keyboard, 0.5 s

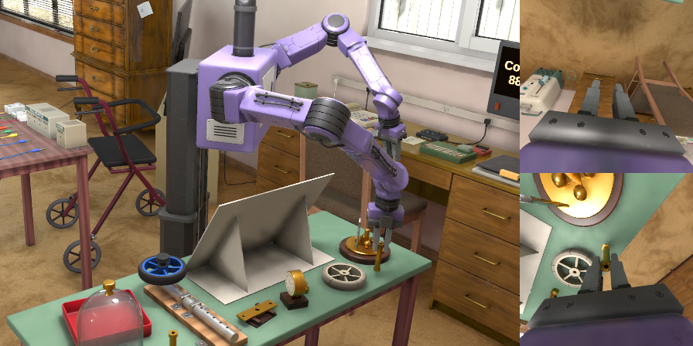R 389 791 1566, 0 100 1, 100 0 -8, 19. L 484 653 1963, 24 95 19, -63 0 77, 26. Base. Camera 884, 2 35 94, 100 -6 0

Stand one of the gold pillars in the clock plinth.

R> a19 r93 w41 x18
